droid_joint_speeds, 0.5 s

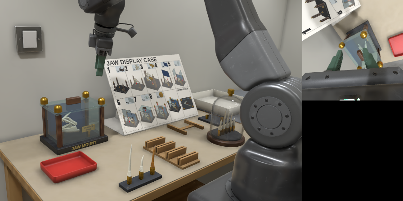R joints -8 39 71 -3 54 126, 682 14 257, 28 0 -96, -86 45 -25, 48. Torso joints 494. Base. Camera -178 545 436, 72 -64 -27, -66 -75 4

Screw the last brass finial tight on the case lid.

[-0.02, -0.23, 0.28, -0.02, -0.23, 0.04, 0.56, 0.000, 0.000, 0.000, 0.000]
